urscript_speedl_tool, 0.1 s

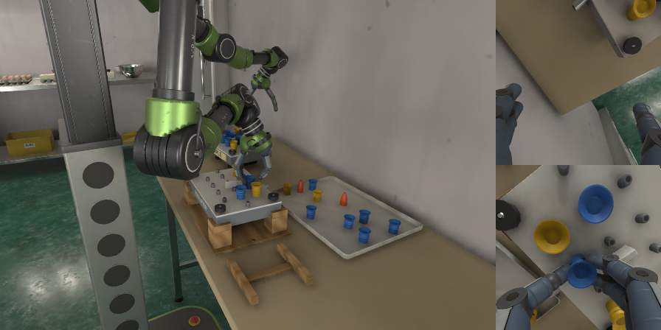R 11 411 874, -12 99 -2, -99 -12 9, 13, tips 0 -15 143, 12 16 145, -12 15 145. L 60 341 1527, 0 100 0, -98 0 18, 126, tips 0 75 145, 12 -74 147, -12 -74 147. Base. Camera 535, 0 38 92, 100 -1 0

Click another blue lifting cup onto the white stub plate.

speedl(in_tool([0.000, -0.003, 0.012, 0.00, 0.00, 0.00]), a=5) # right
rq_move(255) # right
set_thumb([0.000, 0.000, 0.000]) # right
set_index([0.000, 0.000, 0.000]) # right
set_middle([0.000, 0.000, 0.000]) # right
speedl(in_tool([0.000, 0.000, 0.000, 0.00, 0.00, 0.00]), a=5) # left
rq_move(0) # left
set_thumb([0.000, 0.000, 0.000]) # left
set_index([0.000, 0.000, 0.000]) # left
set_middle([0.000, 0.000, 0.000]) # left
set_base([0.000, 0.000, 0.00])
